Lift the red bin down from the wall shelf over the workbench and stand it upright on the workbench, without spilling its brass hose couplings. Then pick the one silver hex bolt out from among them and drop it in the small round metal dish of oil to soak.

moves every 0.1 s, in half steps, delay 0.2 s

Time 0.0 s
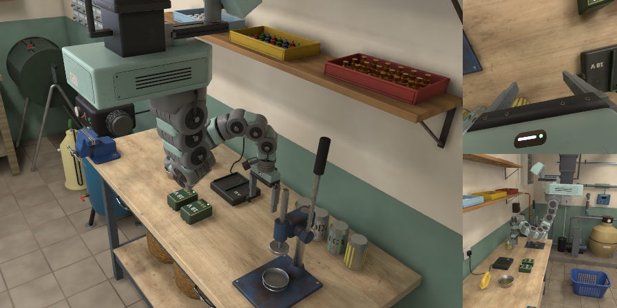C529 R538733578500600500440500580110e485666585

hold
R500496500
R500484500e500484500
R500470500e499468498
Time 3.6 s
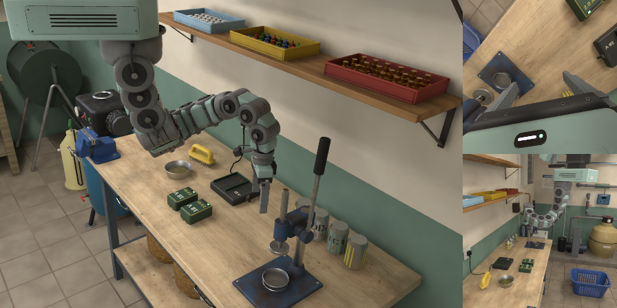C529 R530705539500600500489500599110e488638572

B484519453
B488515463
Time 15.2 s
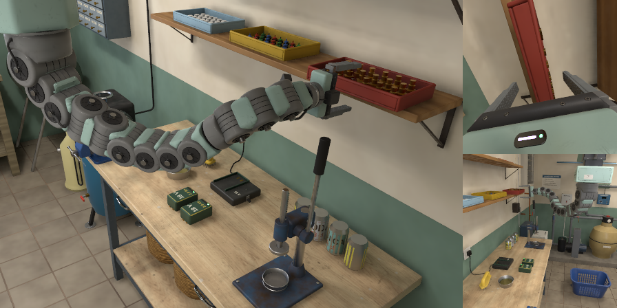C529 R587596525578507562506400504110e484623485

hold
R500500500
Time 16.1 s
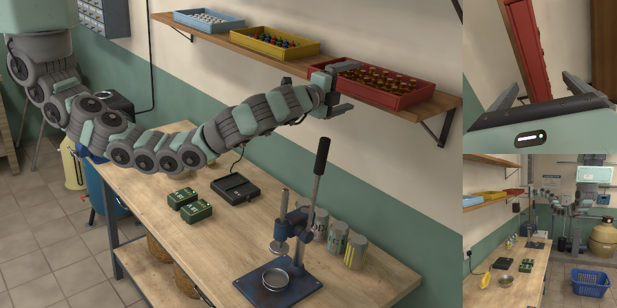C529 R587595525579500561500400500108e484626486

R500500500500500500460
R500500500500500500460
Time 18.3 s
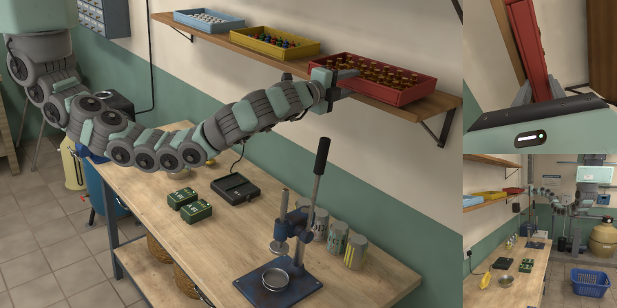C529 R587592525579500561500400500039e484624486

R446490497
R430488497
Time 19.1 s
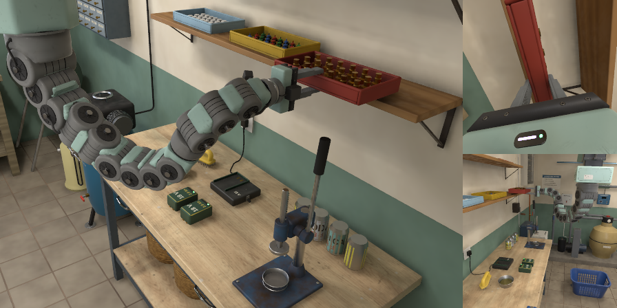C529 R560591523579500561500400500039e470636484

R411526505
R419546511e433576526
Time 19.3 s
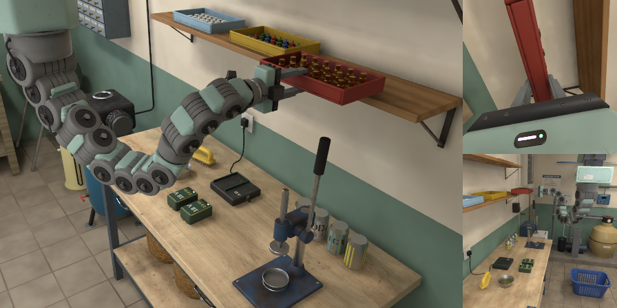C529 R552591522579500561500400500039e465639484

R430564516e428586536
R444578524e426590544
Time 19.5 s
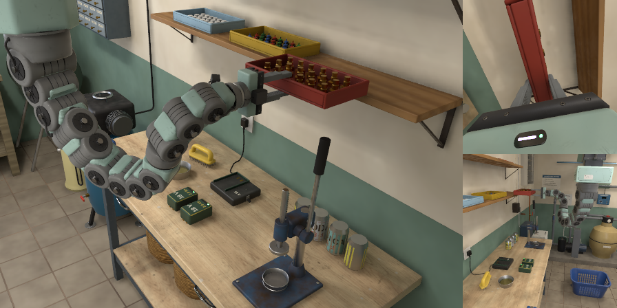C529 R539595522579500561500400500039e459644485

R455590526504500495500e423590551
R459596528e420588553
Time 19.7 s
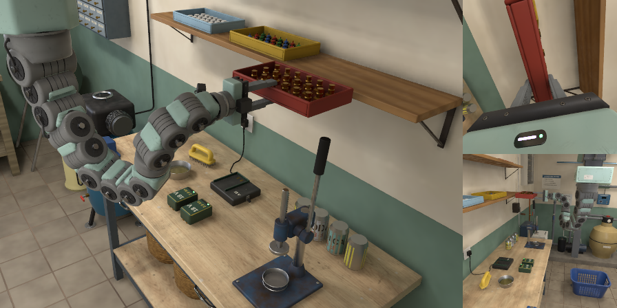C529 R531602523579499561499400500039e451652488

R461598527e417582552
R461596527e416574551
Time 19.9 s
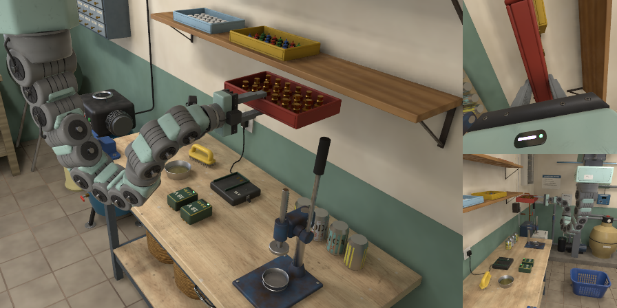C529 R526612526580498560498400499039e443661493

R459596526503500498500e412570548
R457596522
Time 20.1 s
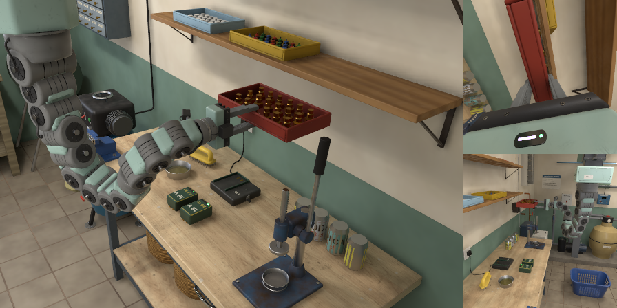C529 R523620528580498560498400499039e435670498

R457596518502500496500
R456596513
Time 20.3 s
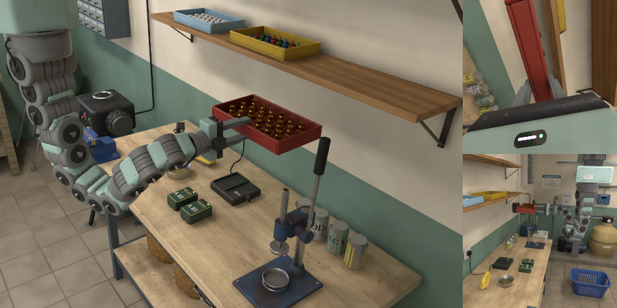C529 R517634531580498560499400499039e425677503

R453596508
R452594502e420540539
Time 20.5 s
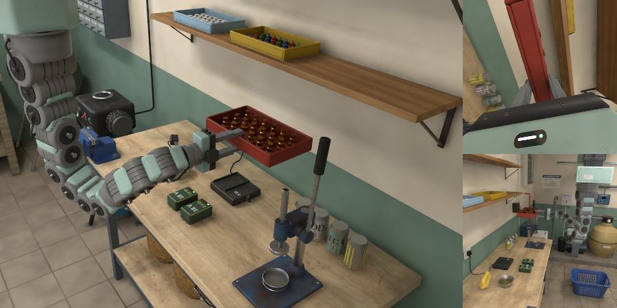C529 R512645533580498560499400499039e416683507

R453592497e425536535
R451594493e433534536
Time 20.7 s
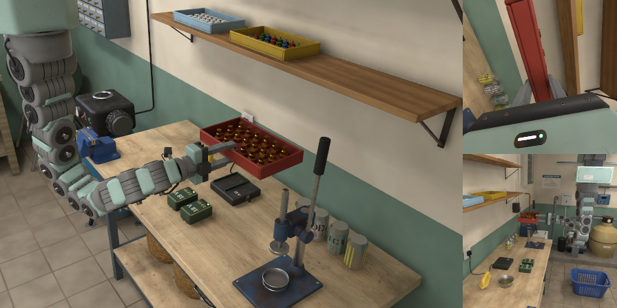C529 R507656534580499560499400499039e407688512

R449590487e442530532
R448590481e446528527
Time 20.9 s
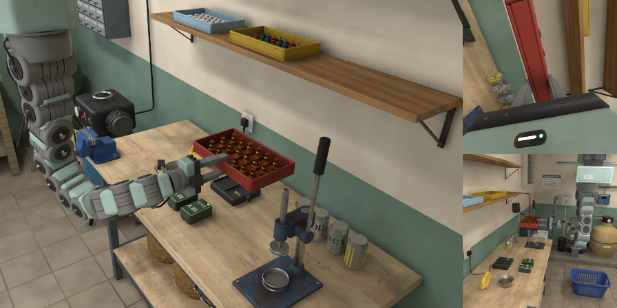C529 R501667534580499560499400499039e399691515

R447590479e451526519
R449584471e457524511
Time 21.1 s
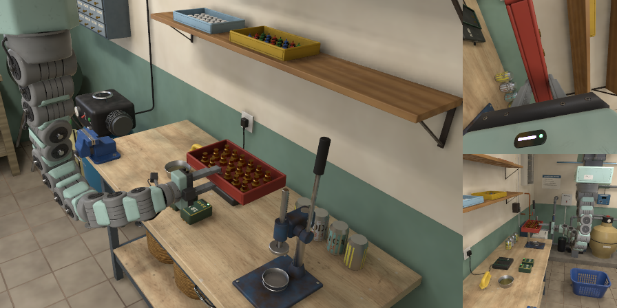C529 R497674533580499560499400499039e393694517

R447584469e458522505
R446586470e462522496
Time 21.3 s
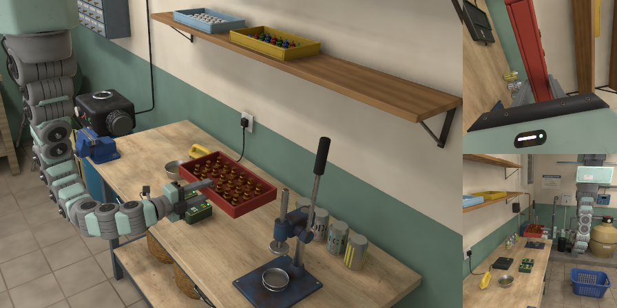C529 R489687530580499560499400499039e388697519

R449586471e468524490
R454586472e476522484
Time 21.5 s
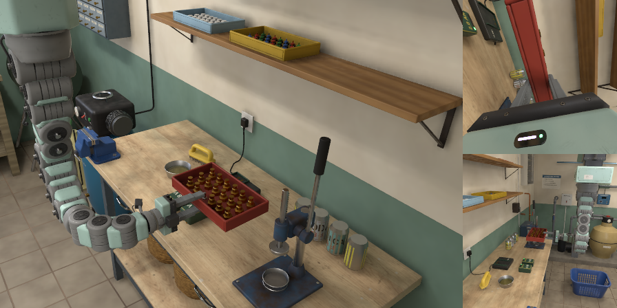C529 R484697526580499560499400499039e383699518

R461586475502502496500e483522480
R469586482e489522479
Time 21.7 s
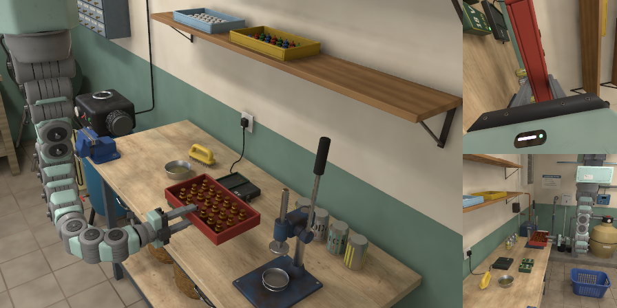C529 R478707523580498560499400499039e379702517

R475586490
R481584493
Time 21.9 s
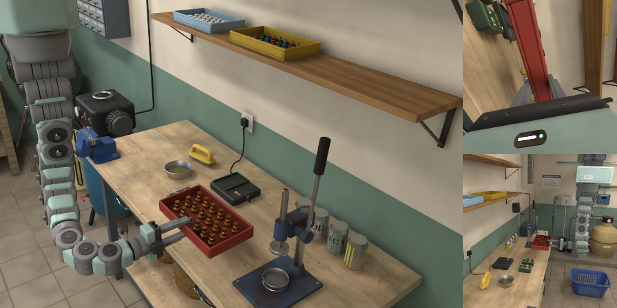C529 R474715521580498560498400499039e377704514

R487578491
R493570497
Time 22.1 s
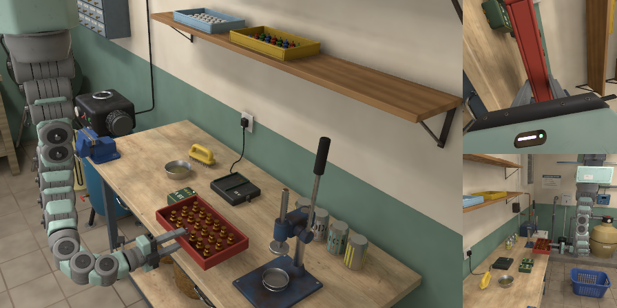C529 R471725519581498559498400499039e377706511

R499556498
R502538499
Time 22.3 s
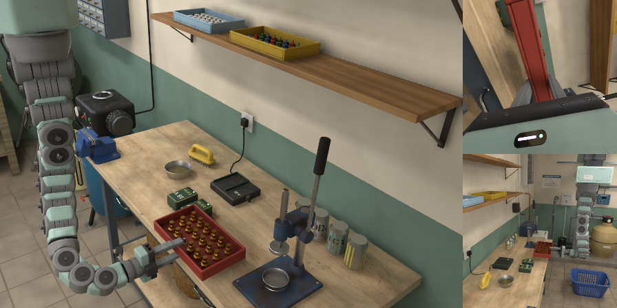C529 R469736518581498559498400499039e378708508

R501520502
R501504502
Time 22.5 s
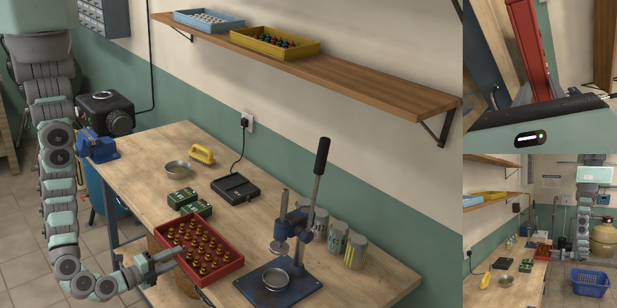C529 R468743517581498559498400499039e380710504

R501496502
hold
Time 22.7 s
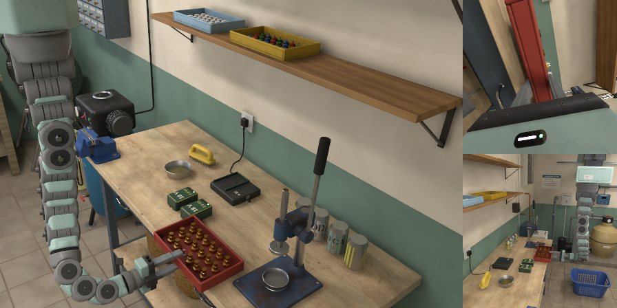C529 R468747517581499559499400500039e381710502

hold
R502494499
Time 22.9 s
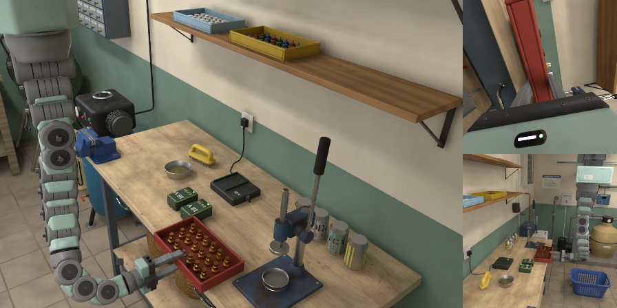C529 R468747517581499559499400500039e381710502

R500500500504500495500
R502504499503500498500
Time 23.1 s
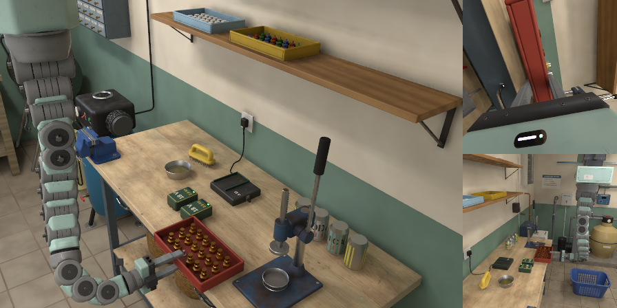C529 R468747517581499559499400500039e381710502

R501506502502500499500
R501506502
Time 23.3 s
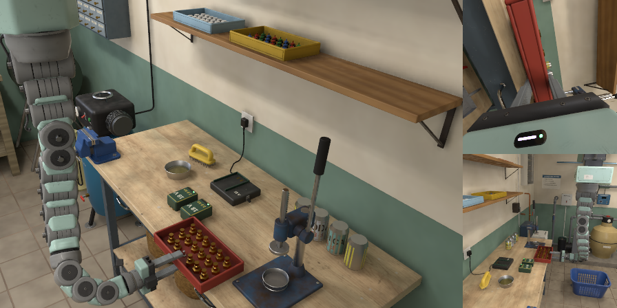C529 R468747517581499559499400500039e381710502

R501506502
R503506498502500496500
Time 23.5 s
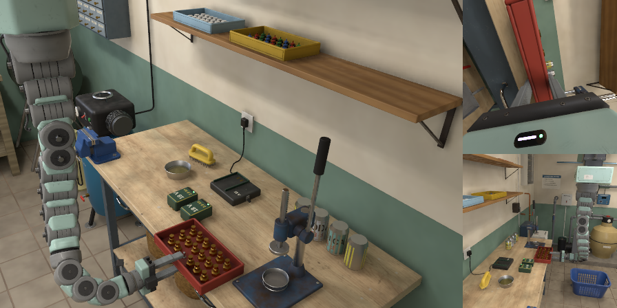C529 R468749517581502559501400501039e381710502

R501506502
R500508500
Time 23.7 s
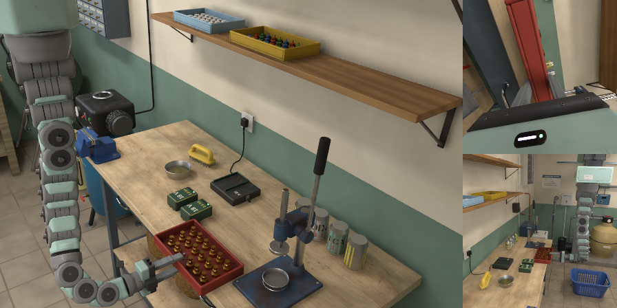C529 R468750517581501559501400500039e382710501

R500496500
hold
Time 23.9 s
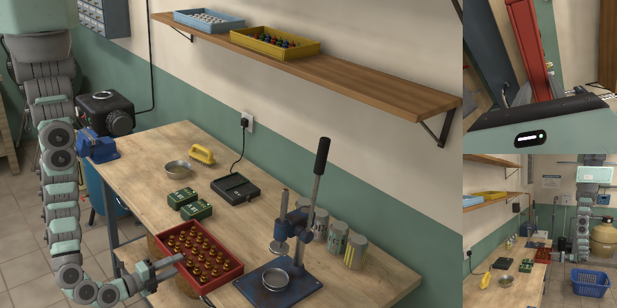C529 R468750517581500559500400500039e383710500

hold
hold
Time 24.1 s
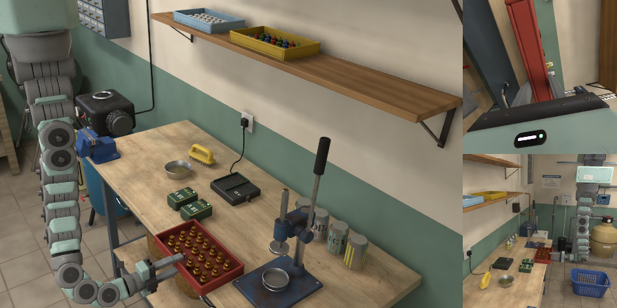C529 R468750517581501559500400500039e382710501

hold
hold
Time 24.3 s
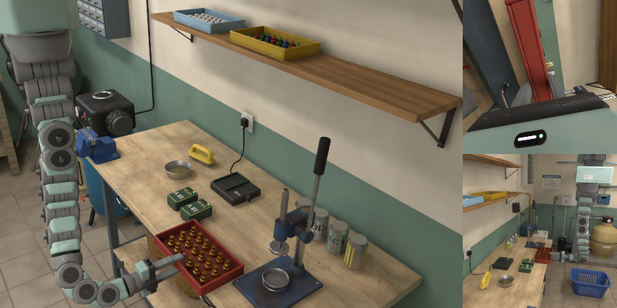C529 R468750517581500559500400500039e382710501

R500500500502498499519
hold
hold
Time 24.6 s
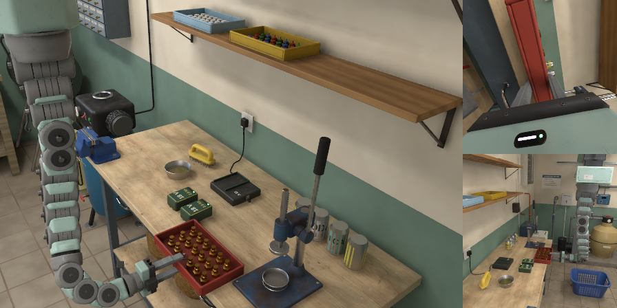C529 R468750517581500559500400500039e382710501

hold
R500500500500500500500
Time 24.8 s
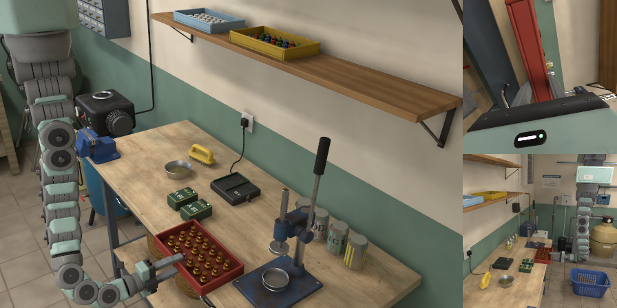C529 R468750517581500559500400500039e383710500

hold
R496502498498500501500
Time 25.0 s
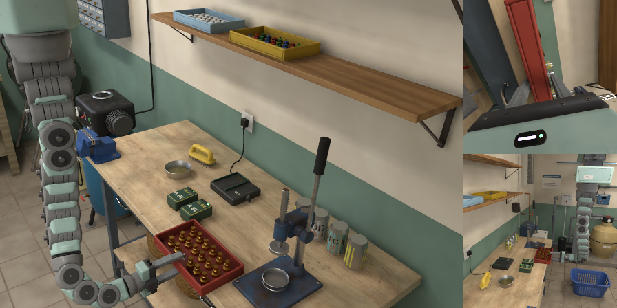C529 R468750517580500560500400500057e383710500

R487502491496500505500
R473498484493500511500
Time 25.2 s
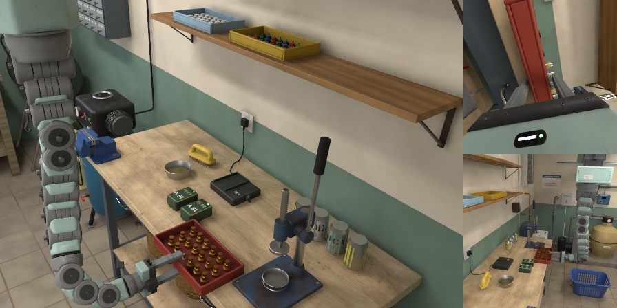C529 R468750517580500559500400500058e383710500

R462494477487498517500
R464486480485498521500
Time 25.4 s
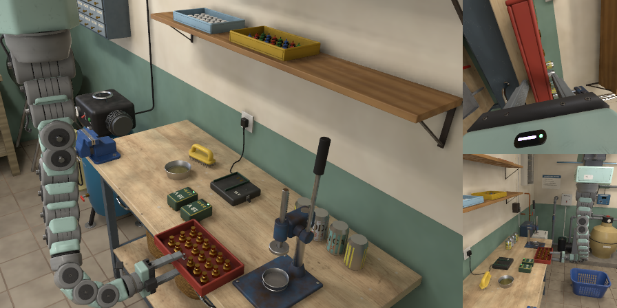C529 R467750516580502559501400501058e381710500

R486472490482500523500e450468518
R503464505482500523500e452462509
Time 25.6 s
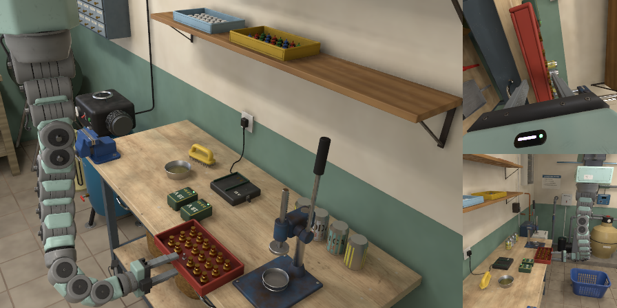C529 R463750514580510560508401506058e377708502

R516466514482500523500e468462506
R523476518483502525500
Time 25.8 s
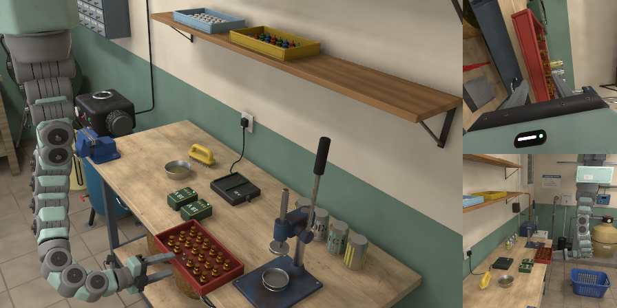C529 R461747512578522559518402513058e371705505

R530488521485502521500
R532498520486500519500
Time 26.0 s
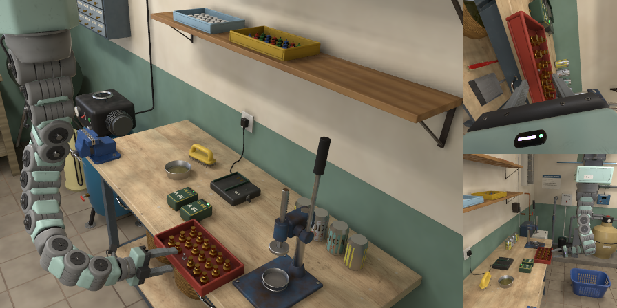C529 R462744514575534557527406520058e367700505

R533502522486500519500
R532502525486502519500
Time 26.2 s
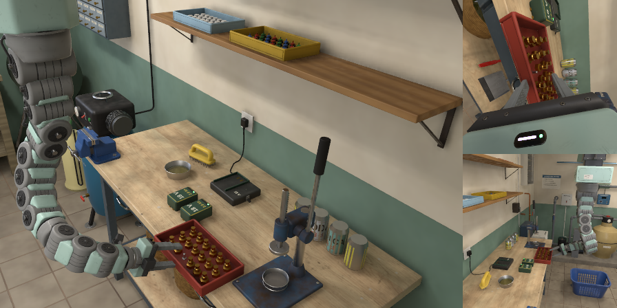C529 R465742516571544555535410526058e367697505

R532500525485502517500
R531502523487500517500
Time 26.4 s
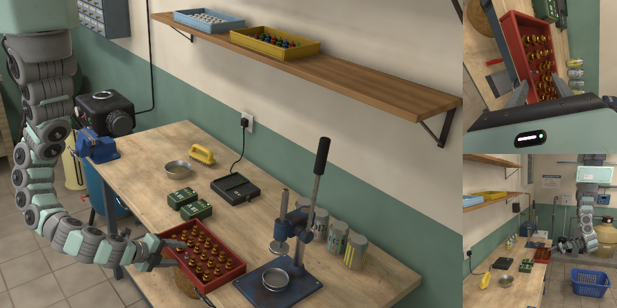C529 R468743518567553552542415531059e370696504

R527502521488500515500
R522502517491500513500e530496495
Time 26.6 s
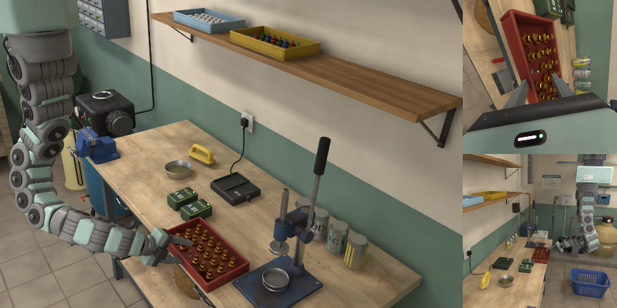C529 R472743521564560548548420536059e373694504

hold
hold
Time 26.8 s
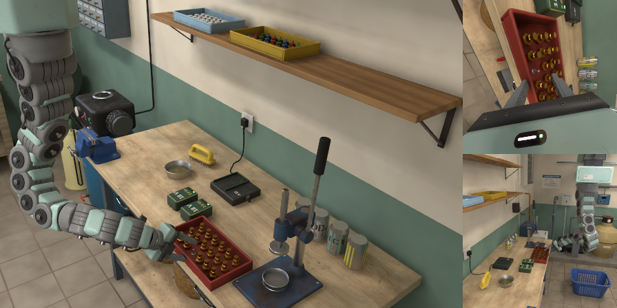C529 R474743522561565546552424539059e377694504

R501500502
hold
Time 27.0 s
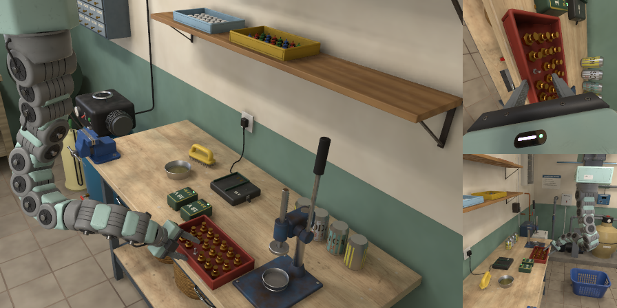C529 R476743524558569544556428541059e379693504

hold
hold
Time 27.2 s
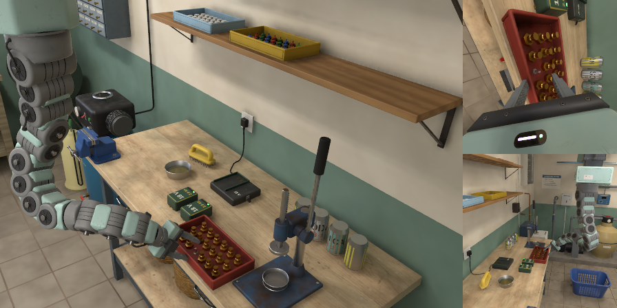C529 R476743524558569544555428541059e379693504

R501494502497500502465
R500486500496500505500
R499474498492500510500
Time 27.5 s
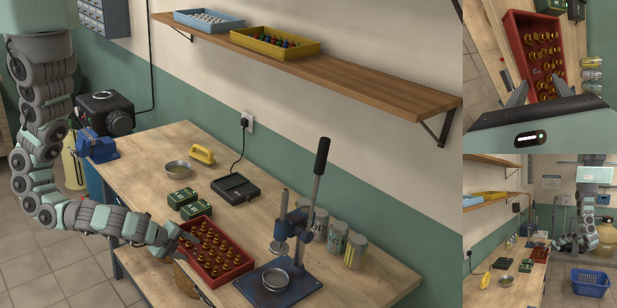C529 R476743524558569544555427541059e379693504

R496468498489500516500
R496468500486498523500
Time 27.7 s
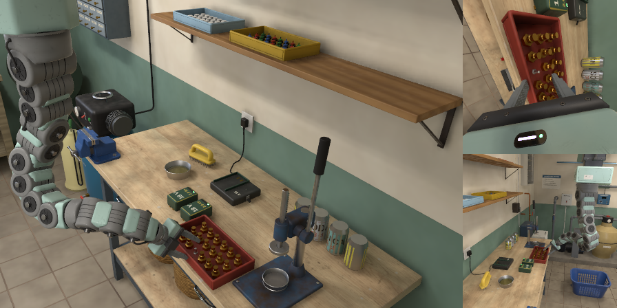C529 R476742524556571543557429542058e380693504

R499472503483498525500
R503480505481498526500e569472478
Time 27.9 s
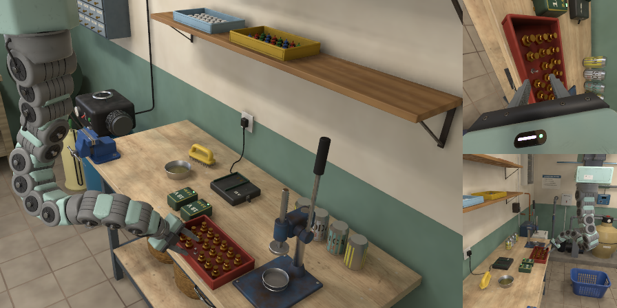C529 R475738524553575539560434545043e383691504

R504486510480500529500e578468467
R504494510480500529500e587468469
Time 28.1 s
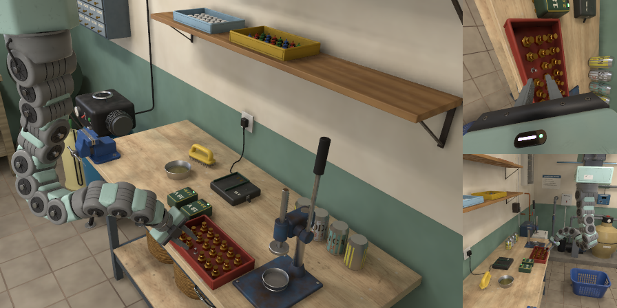C529 R475735524546582534566443549025e388688504

R506498513480500529500e594470476
R507500512480500529500e600468486
